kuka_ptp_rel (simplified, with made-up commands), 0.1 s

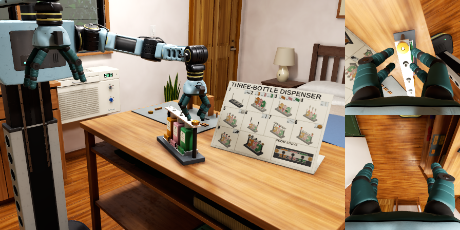R joints 115 21 -101 65 -69 98 133, 555 -125 383, 0 0 -100, 0 100 0, 112, tips 19 -66 131, 19 66 131, -19 66 131, -19 -66 131. L joints 73 48 -68 65 -104 94 -105, 574 375 187, 0 0 -100, -49 -87 0, 33, tips 18 25 131, 19 -25 131, -19 -24 131, -19 24 131. Torso joints 796. Base. Camera 1353 -445 548, -70 64 -31, 67 74 1

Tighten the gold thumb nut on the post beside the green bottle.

L: PTP_REL {A1 -0.43, A2 -0.27, A3 0.59, A4 0.32, A5 -0.33, A6 0.17, A7 12.13}
L: GRIP(32.8)
